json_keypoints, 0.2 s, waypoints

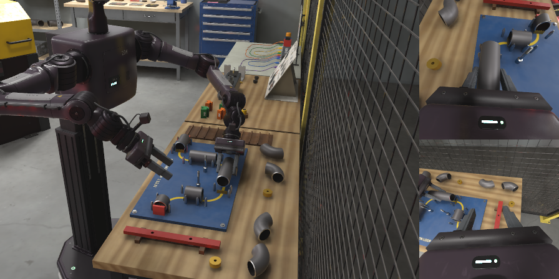R 556 -334 238, 66 38 -64, 50 -87 0, 63. L 587 14 53, 18 -69 -70, -97 -26 0, 48. Base. Camera 1081 -1144 818, -39 80 -45, 89 45 2
{"right": {"points": [477.0, -379.6, 314.8, 535.6, -297.7, 237.6, 577.2, -369.6, 237.5]}, "left": {"points": [565.4, 96.9, 136.5, 554.5, 5.1, 52.7, 620.4, 22.6, 52.8]}, "base": [0.0, 0.0, 0.000]}

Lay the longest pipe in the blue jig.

{"right": {"points": [476.6, -379.7, 315.0, 535.3, -297.8, 237.7, 576.9, -369.7, 237.7]}, "left": {"points": [564.8, 97.7, 125.3, 559.0, 6.9, 41.7, 615.2, 21.8, 41.9]}, "base": [0.0, 0.1, 0.000]}
